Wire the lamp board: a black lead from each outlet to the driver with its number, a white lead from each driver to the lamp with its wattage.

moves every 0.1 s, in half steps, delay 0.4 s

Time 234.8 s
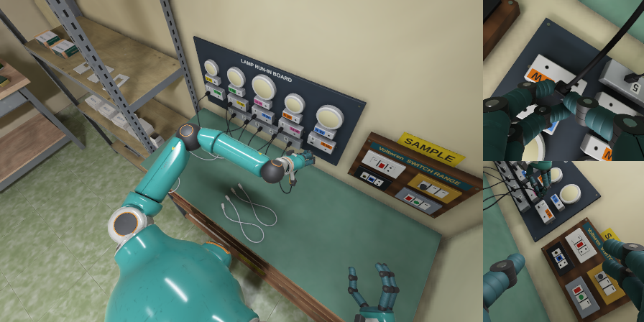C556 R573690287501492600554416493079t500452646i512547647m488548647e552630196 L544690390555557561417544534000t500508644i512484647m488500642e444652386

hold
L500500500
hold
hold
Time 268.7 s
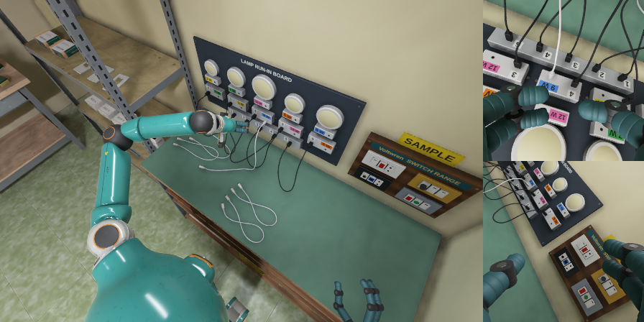C556 R556690273501492600554416493079t500452646i512547647m488548647e534630181 L479679412543573553412522542026t500522629i512479631m488479630e380650380

B457511499
B468508500
B480505500
B493502500
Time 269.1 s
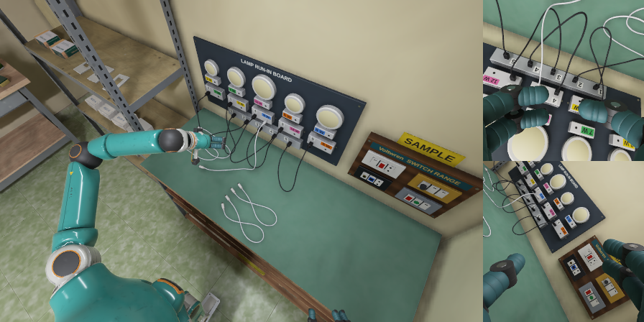C556 R535689256501492600553416493079t500452646i512547647m488548647e514630165 L459679395544572553412522543026t500522629i512479631m488479630e360650364

hold
hold
hold
hold
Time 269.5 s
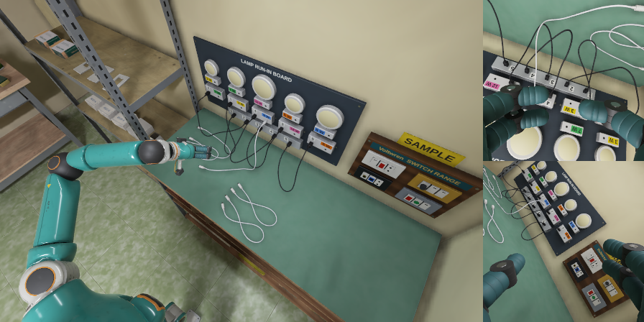C556 R527689250501492600553416493079t500452646i512547647m488548647e506630159 L450679389544572553412522543026t500522629i512479631m488479630e351650357

hold
hold
hold
L485502479498498500500
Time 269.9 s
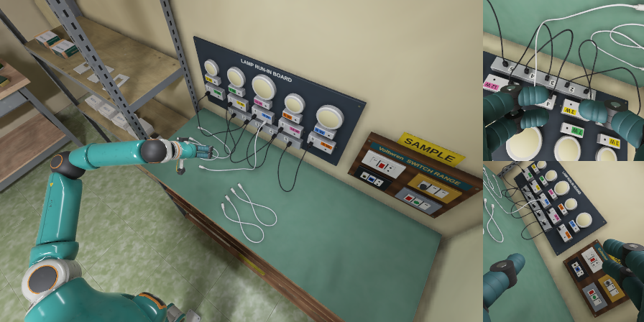C556 R528690250501492600554416493079t500452646i512547647m488548647e506630159 L451679389544573553412522543026t500522629i512479631m488479630e352650358

L473508458496494500500
L470522444492488499500
L476540436486480499500
L492560439484474499500
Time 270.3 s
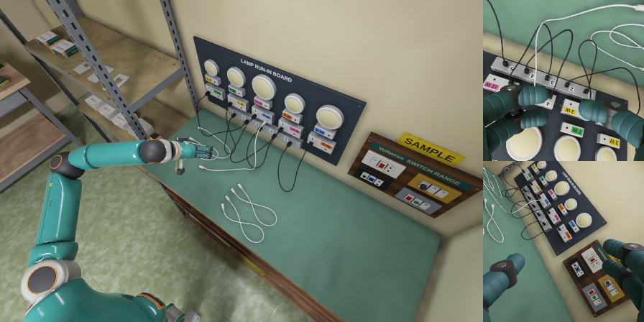C556 R528690251501492600554416493079t500452646i512547647m488548647e506630159 L450679388543573553412522542026t500522629i512479631m488479630e351650358

L508576448484470499500
L519586459488470499500e553530512
L526588466490472499500e564532508
L532590470494472500500
